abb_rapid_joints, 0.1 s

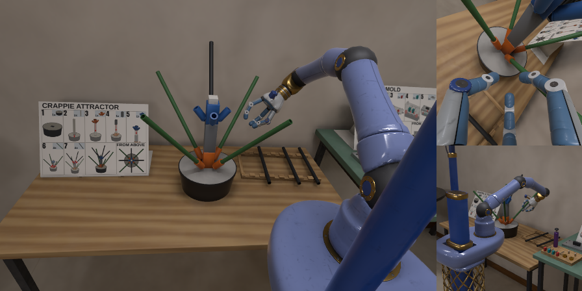R joints 13 57 9 63 37 81 -38, 619 86 267, -14 72 -68, 96 26 8, 38, tips 0 -27 146, 23 13 147, -23 14 146. Torso joints 568. Base. Camera -218 419 704, 82 -20 -53, -19 -98 8
MoveAbsJ [13.4,56.7,8.5,62.6,37.4,81.0,-37.9], vmax, fine, tool0;
g_MoveTo 38.0;
Set_thumb [0.0,-27.1,146.4];
Set_index [23.3,13.4,146.7];
Set_middle [-23.2,13.8,146.3];
Set_torso [567.8];
Set_base [0.0,0.0,0.0];

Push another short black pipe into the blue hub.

MoveAbsJ [10.8,59.8,6.4,57.3,29.0,80.8,-46.5], vmax, fine, tool0;
g_MoveTo 38.4;
Set_thumb [0.0,-27.3,146.4];
Set_index [24.0,13.7,146.7];
Set_middle [-22.9,14.3,146.7];
Set_base [0.1,0.1,0.0];
